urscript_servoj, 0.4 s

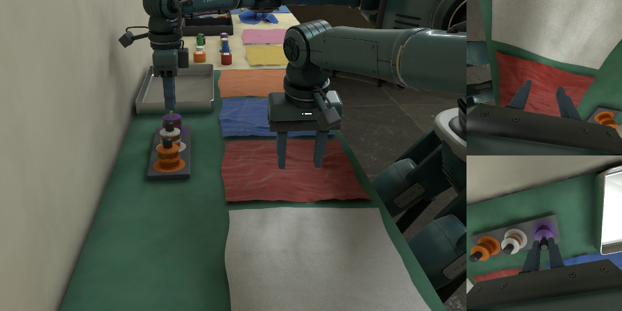R joints 89 10 -86 57 -93 93 -133, 578 -59 86, 0 -1 -100, 0 -100 1, 17. L joints 106 66 -109 131 -83 74 -27, 339 210 73, 0 -17 -99, 100 1 0, 50. Torso joints 266. Base. Camera 476 939 449, -3 -89 -45, -100 4 -1
servoj([1.5585, 0.1735, -1.4986, 0.9963, -1.6259, 1.6297, -2.3252]) # right
rq_move(216) # right
servoj([1.8494, 1.1500, -1.8962, 2.2835, -1.4491, 1.2915, -0.4692]) # left
rq_move(138) # left
set_torso([0.266])
set_base([0.000, 0.000, 0.0000])

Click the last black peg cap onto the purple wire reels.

servoj([1.5520, 0.1788, -1.4986, 1.0039, -1.6273, 1.6218, -2.3225]) # right
rq_move(255) # right
